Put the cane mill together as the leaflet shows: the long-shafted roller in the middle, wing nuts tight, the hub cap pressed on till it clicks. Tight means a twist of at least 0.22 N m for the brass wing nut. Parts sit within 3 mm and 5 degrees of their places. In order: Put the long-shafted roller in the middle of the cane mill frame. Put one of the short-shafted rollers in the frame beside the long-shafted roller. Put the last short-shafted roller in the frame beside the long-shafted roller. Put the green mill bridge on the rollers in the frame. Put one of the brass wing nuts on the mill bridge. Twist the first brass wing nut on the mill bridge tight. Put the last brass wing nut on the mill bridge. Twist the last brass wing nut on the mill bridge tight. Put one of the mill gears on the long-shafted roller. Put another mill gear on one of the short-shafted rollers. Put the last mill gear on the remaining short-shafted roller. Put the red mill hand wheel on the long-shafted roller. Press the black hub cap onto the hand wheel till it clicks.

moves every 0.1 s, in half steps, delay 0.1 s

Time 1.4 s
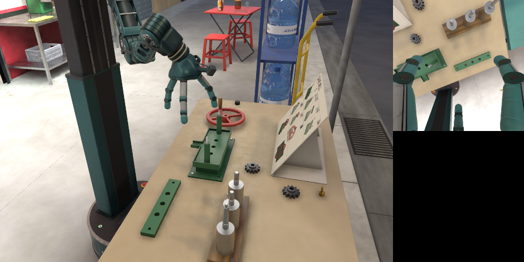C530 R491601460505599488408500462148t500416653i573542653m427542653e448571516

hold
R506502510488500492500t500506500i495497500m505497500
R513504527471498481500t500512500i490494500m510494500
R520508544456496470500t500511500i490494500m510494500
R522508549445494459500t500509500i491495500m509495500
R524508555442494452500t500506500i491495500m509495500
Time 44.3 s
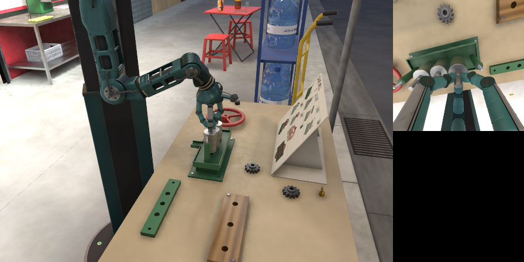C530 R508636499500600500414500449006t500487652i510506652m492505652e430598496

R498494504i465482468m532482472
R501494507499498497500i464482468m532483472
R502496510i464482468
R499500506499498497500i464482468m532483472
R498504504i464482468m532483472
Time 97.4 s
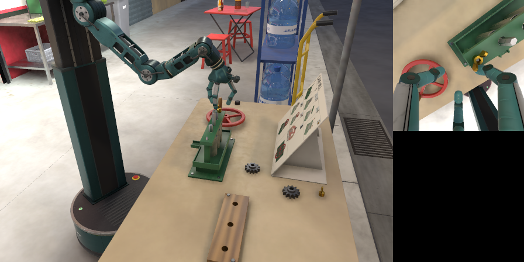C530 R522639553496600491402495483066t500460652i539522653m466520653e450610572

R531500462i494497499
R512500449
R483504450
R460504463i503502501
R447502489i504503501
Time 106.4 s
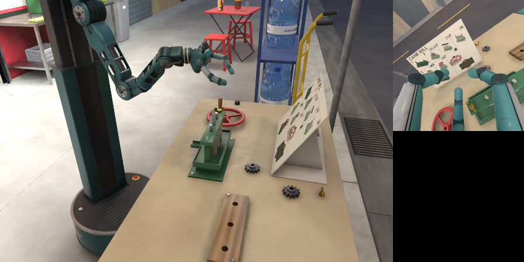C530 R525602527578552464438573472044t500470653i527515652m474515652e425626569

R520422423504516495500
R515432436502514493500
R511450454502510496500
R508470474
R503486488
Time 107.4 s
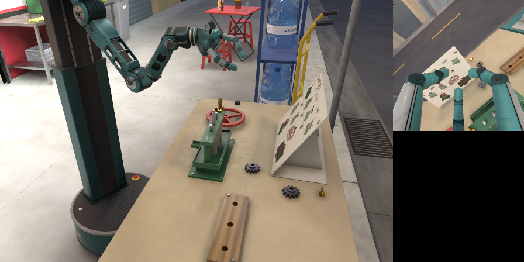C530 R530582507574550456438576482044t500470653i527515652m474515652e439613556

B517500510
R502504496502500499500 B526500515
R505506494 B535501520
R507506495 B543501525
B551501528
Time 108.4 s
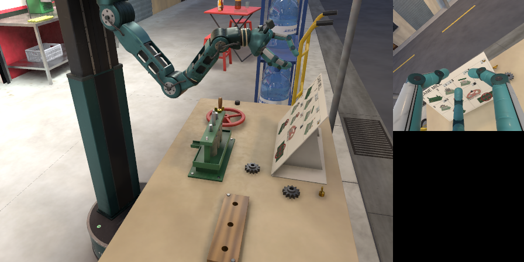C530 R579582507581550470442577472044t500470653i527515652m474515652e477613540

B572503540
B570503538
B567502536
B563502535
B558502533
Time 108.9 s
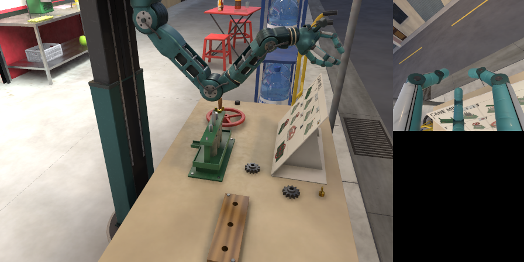C530 R620582512585550482447577464044t500470653i527515652m474515652e513613531

B552502530
B546501525
B538501520
B529501515
R496496499 B519501511
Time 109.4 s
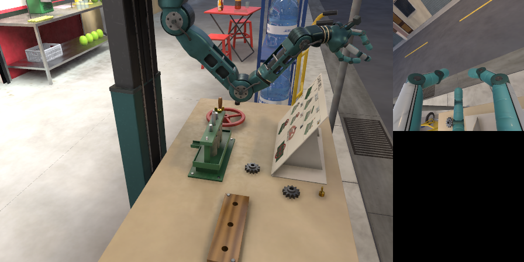C530 R646582520586550490450577459044t500470653i527515652m474515652e540613528

B510500504
hold
hold
hold
hold
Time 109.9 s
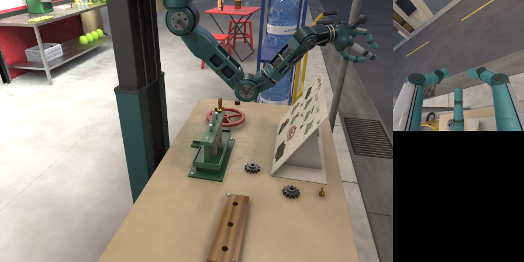C530 R649582520586550491451577458044t500470653i527515652m474515652e545613527

hold
hold
hold
hold
R490504471502502500500
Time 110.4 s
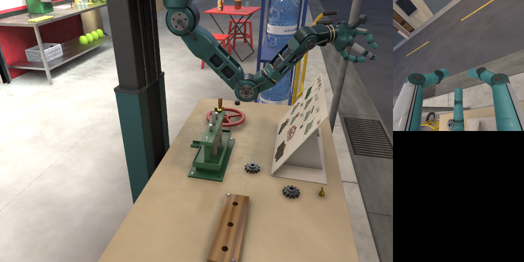C530 R649582521586550491451577458044t500470653i527515652m474515652e545613527

R483510440502508502500
R482518406498514502500
R484522385493520504500
R484526373489524504500
R484530373487524505500
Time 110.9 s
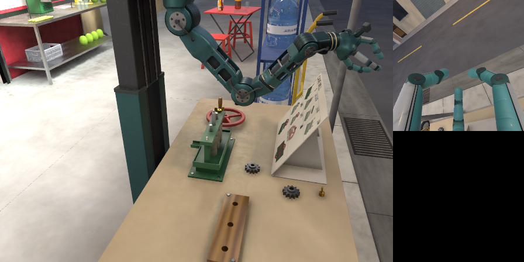C530 R646585503584551482446575462044t500470653i527515652m474515652e542614521

R480536375489524504500
R474542377493522504500
R467548380495522503500
R460556386496520503500
R452564396501520506500
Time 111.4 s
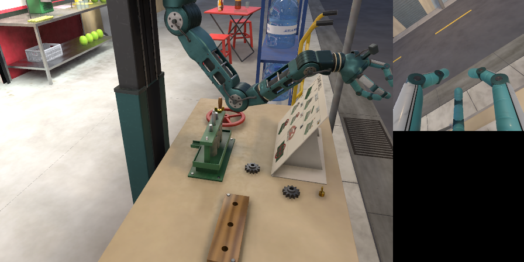C530 R638597466575552460435570469044t500470653i527515652m474515652e536616512

R443572404508520511500
R438582419519520523500
R435588432532518534500
R433596453542518542500
R430602470547516547500
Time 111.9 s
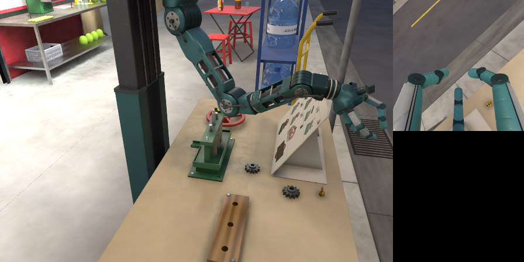C530 R622619444556572459419559493044t500470653i527515652m474515652e529617505

R430608490551516549500
R436610505551516547500
R443614520546514544500
R451614529541514539500
R465606530531512530500
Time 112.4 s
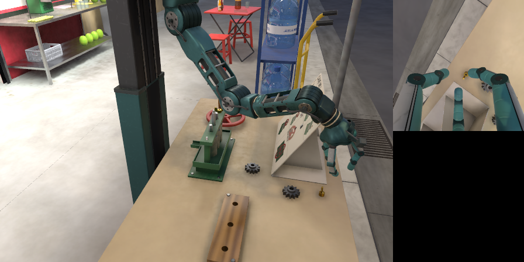C530 R605646444520597490405522521044t500470653i527515652m474515652e531612497

R479594527521510520500
R490570519510506510500
R498544511503504504500
R501520504
hold
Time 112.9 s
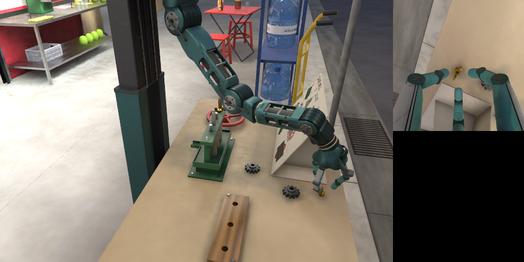C530 R599669450503600506405501531044t500470653i527515652m474515652e532611497

hold
hold
R502518502500498500500
R503536505
R503540505500498498500
R503532504
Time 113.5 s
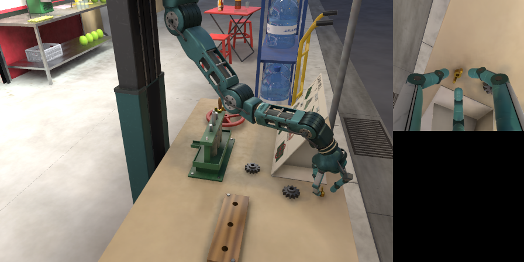C530 R599673451503600506405501530044t500470653i527515652m474515652e532611497

R502518502
hold
hold
Rt500504499i498499500m502499500
Rt500506499i496498500m504498500
Rt500505500
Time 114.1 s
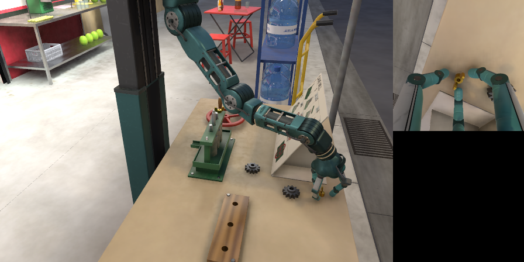C530 R600677451504600506404502529043t500470653i526515652m474515652e532611497

Rt500504500i496498500m504498500
Rt500504500i496498500m504498500
Rt500505500i496498500m504498500
Rt500504500i496498500m504498500
Rt500504500i496498500m504498500
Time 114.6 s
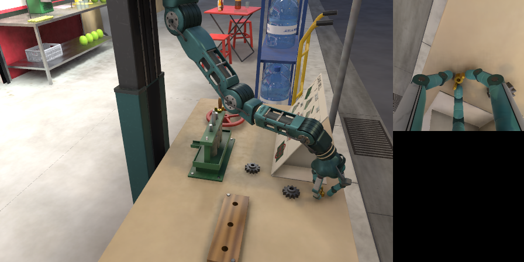C530 R600677451504600506404502529029t500478652i521512652m480511652e532611497

Rt500504500i496498500m504498500
Rt500504500i496498500m504498500
Rt500504500i496498500m504498500
Rt500499500i496498500m501500500
Ri495497500
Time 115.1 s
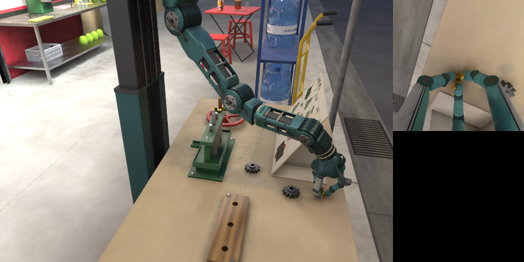C530 R600677451504600506404502529018t500483653i516509653m485509653e532611497

Ri495497500
Rt500503499i498499499m503498499
Rt500507498i495497497m507496497
Rt500506498i498498498m505497498
Ri497498498
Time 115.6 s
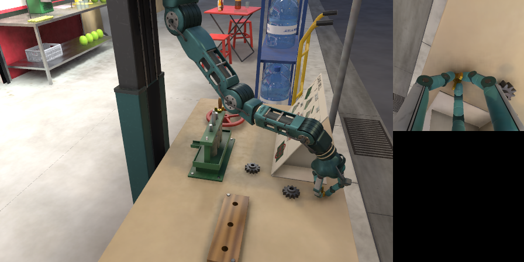C530 R600677451504600506404502529015t500483653i512507652m486508652e532611497

Rt500506498i497498498m505497498
Ri497497498
Ri497497498m504497498
R500498500
R498484498502500500500
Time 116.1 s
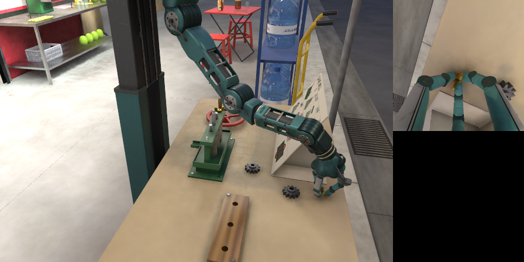C530 R600677451504600506404502529015t500483653i512507652m486508652e532611497

R491472494504500499500i497497498m504496497
R467468478512502498500i497497498m504496497
R439472462518504496500t500506497i498497498m504496498
R412472449521504494500i497497498m504496498
R389470448521504492500i498497498m504496498
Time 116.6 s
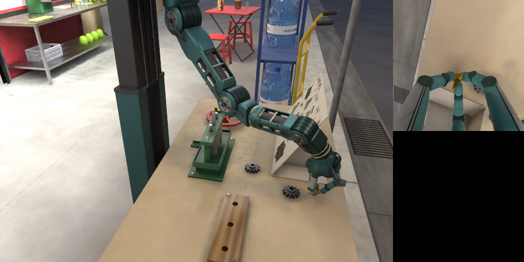C530 R591670446507599515405502531015t500483653i512507652m486508652e528611494

R378468452518504490500i497496498m505495497
R373468459514504491500t500507497i496496498m505495497
R373470467510504490500i495495497m506494496
R370470474508506490500t500508496i496495497m506494496
R368472483505506493500i496495498m506494497
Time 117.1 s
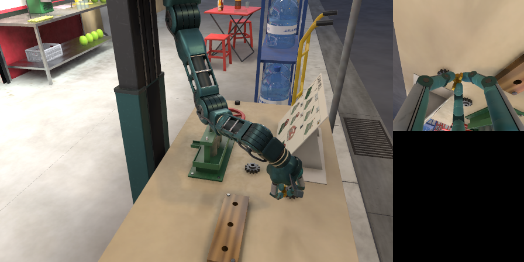C530 R558662435517595527407507535014t500483653i512507652m487508652e510616487

R370472492503506493500t500507497i496495498m505494497
R371472510499506496500i496495498m505494497
R375476530496506499500i496495498m506494497
R395484557491508506500i497495498m505494497
R423492583488508511500i497495498m505494497
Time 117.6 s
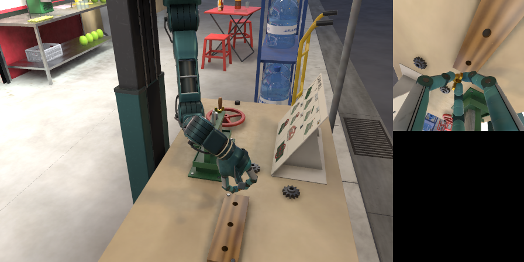C530 R525655438523594524410512541014t500483652i512507652m487508652e492623492

R466504609487508517500i497495497m505494496
R499514625488506519500i497495497m505494496
R524522626488506519500i497495498m505494497
R532524614487506517500i497495498m505494497
R519522584490504510500i497495498m505494497
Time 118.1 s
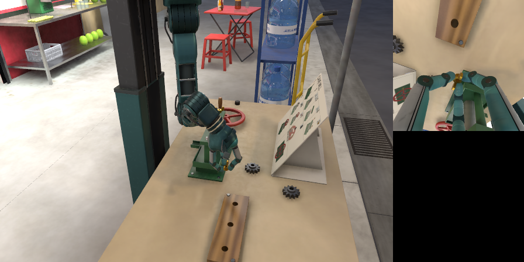C530 R520657467510599510411505546014t500483652i512507652m487508652e489635521

R503516553493504506500t500506497i500497499m502495498
R497510525496502503500i500497499m502495498
Ri499497499m503495498
Ri499496499m503495498
Ri499496499m503495498
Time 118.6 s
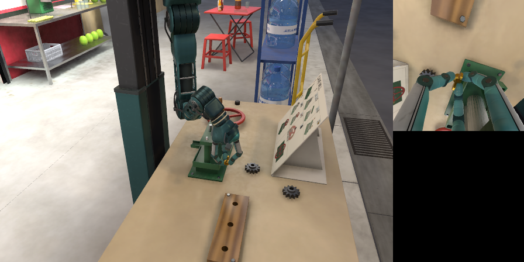C530 R521660477506600505412503548015t500483652i513507652m487508652e487637538

Ri499496499m503495499
R498492500i499496499m503495499e500492498
R500478500i499496499m503495498e500478500
R500464500i499496499m503495498e500464500
R500452500i499496499m503495498e501458496
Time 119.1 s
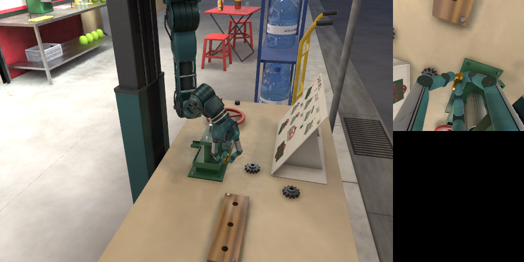C530 R521657477506600505412503548015t500483652i513507652m487508652e487635537

R500446500i499496499m503495498e503458493
R500452500i499496499m503495498e501458496
R500458500i499496499m503495498e500458498
R500460500i499496499m503495498e500458500
R500458500i499496499m503495498e500458500
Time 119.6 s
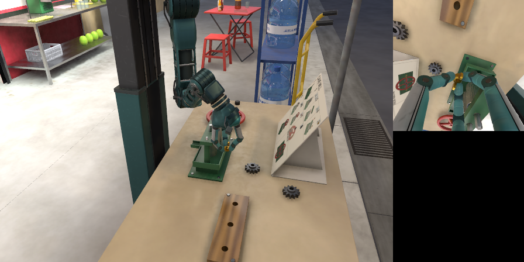C530 R521645477506600505412503548015t500483652i513507652m487508652e487624536

R500458500i499496499m503495498e500458500
R500458500i499496499m503495498e500458500
R500458500i499496499m503495498e500458500
R500460500i499496499m503495498e500458502
R500470500i499496499m503495498e497458507
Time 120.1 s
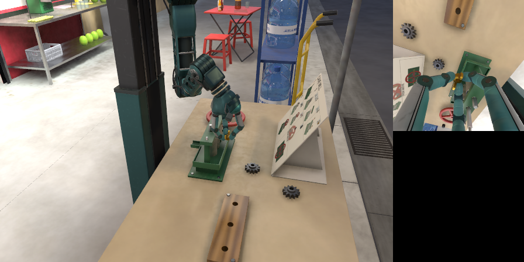C530 R521634477506600505412503548015t500483652i513507652m487508652e487613536

R500486500i499496499m503495498e497472507
Ri499496499m503495498
Ri499496499m503495498
Ri499496499m503495498
Ri499496499m503495498
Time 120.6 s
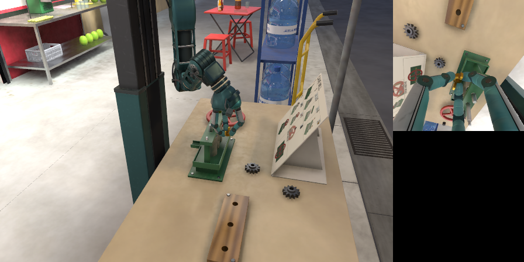C530 R521631477506600505412503548015t500483652i513507652m487508652e487607537

R500498500i499496499m503495498
Ri499496499m503495498 B500500507
Ri499496498m503495497 B500500523
Ri499496498m503495497 B500500541
R502500502i499496499m503495498 B500500552
Ri499496499m503495498 B500500551
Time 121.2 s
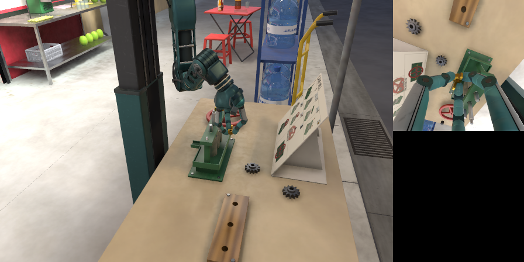C530 R524631479506600505410503544014t500483652i512507652m487508652e488607538

Ri499496499m503495498 B500500540
Ri499496499m503495498 B500500520
Ri499496499m503495498
R498498498i499496499m503495498
Ri499496499m503495498
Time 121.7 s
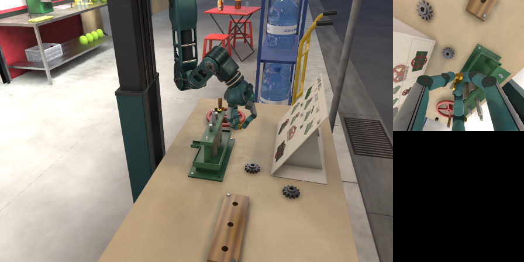C530 R533631487505600506405503531015t500483652i513507652m486508652e488607541

Ri499496499m503495498
Ri499496499m503495498
Ri499496499m503495498
Ri499496499m503495498
Ri499496499m503495498
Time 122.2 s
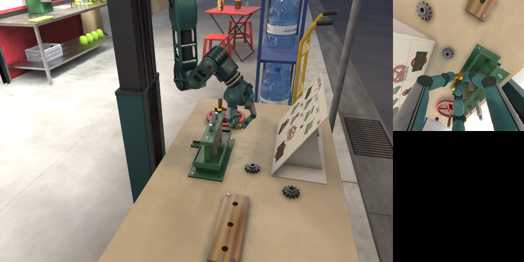C530 R532630487505600506405503532015t500483652i512507652m486508652e488607541

Ri499496499m503495498
R500500500i499496499m503495498
R490500500500502500500i499496499m503495498
R468500499500508500500i499496498m503495498
R440500498500514498500i499496498m503495498
R412502497500520498500i499496499m503495498
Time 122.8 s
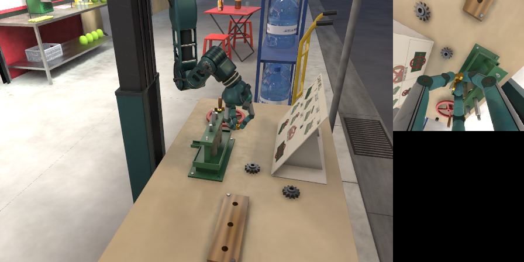C530 R530630487505600506406503534015t500483652i512507652m486508652e488607542

R398502495500522498500t500507497i499496499m503495498
R406502495500518498500i498495498m504494497
R428506496500512500500t500508497i497495498m505494497
R456510497500508502500i497495498m505493497
R480512499t500506497i498496498m504494497
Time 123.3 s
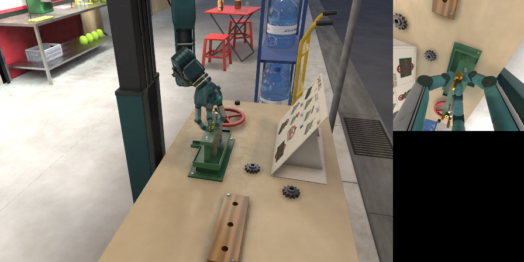C530 R507631486509599504413506549014t500483652i512507652m487508652e488606550

Ri499496499m503495498
Ri499497499m503495498
Ri499497499m503495498
Ri499496499m503495498
Ri499496499m503495498
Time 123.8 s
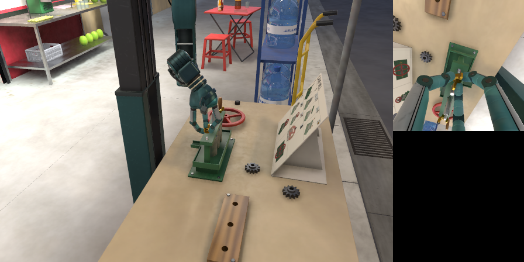C530 R504633486508600504414505550014t500483652i512507652m487508652e488606550

Ri499496499m503495498
Ri499496499m503495498
Ri499496499m503495498
R500502500i499496499m503495498
R500506500502500500500i499496499m503495498
R500510500504500500500i499496499m503495498
R498512500i499496499m503495498
R498512500i499496499m503495498
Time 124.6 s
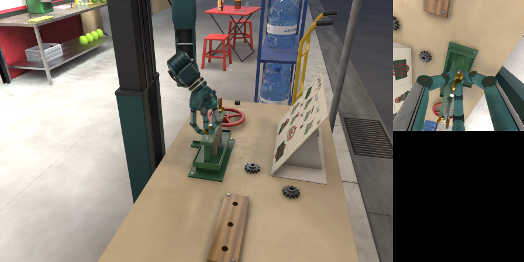C530 R504634486509599506414504550015t500483652i513507652m487508652e488606550

R500512500i499496499m503495498
R500510500i499496499m503495498
R500510500i499496499m503495498
R500512500i499496499m503495498
R500512500i499496499m503495498
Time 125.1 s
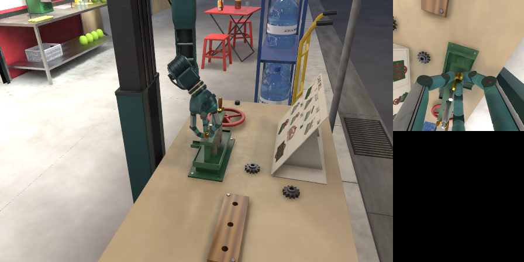C530 R504637485509599506414504550015t500483652i513507652m487508652e488606551

R500512502i499496499m503495498
R500510500i499496499m503495498
R500506500i499496499m503495498
R500500500t500507497i498495498m504494497
Ri497495498m505494497
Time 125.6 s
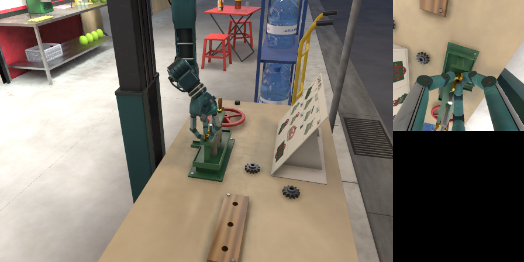C530 R504639486509599506414505550014t500483652i512507652m487508652e488606552

Ri497495498m505494497
Ri498495498m505494497
Ri498495498m505494497
Ri498495498m504494497
Rt500505498i500497499m503495498
R500502500502508500500i500497499m503495498
R500502500502516500500i499497499m503495498
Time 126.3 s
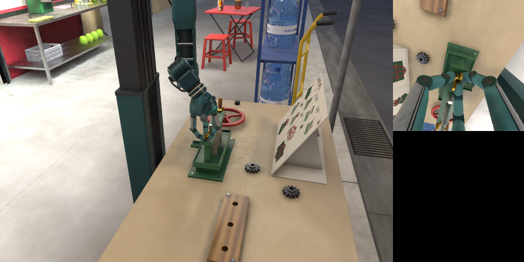C530 R504639486509599506414504550014t500483652i512507652m487508652e488606552

R500502502500526502500t500507497i499496499m504495498
R500502502498534502500i498495498m504494497
R500502502500534500500t500508497i497495498m505493497
R500502502500530500500i497495498m505493497
R500502500500524500500i498495499m505493497
